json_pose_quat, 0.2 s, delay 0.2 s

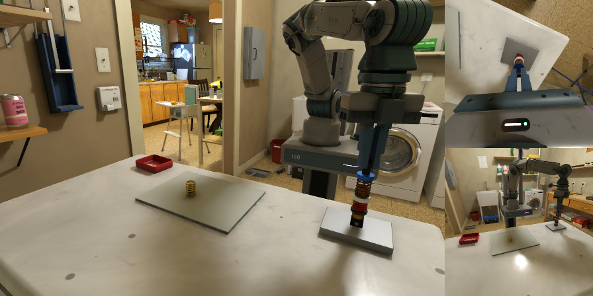R 641 167 149, 1 -1 -100, -41 91 -1, 8. Camera 1136 150 307, -83 -48 -30, -50 87 0
{"arm": {"position": [0.641, 0.167, 0.149], "rotation": [0.002, -0.211, 0.978, -0.004], "gripper": 0.008}}

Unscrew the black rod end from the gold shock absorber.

{"arm": {"rotation": [0.001, -0.214, 0.977, -0.004], "gripper": 0.026}}
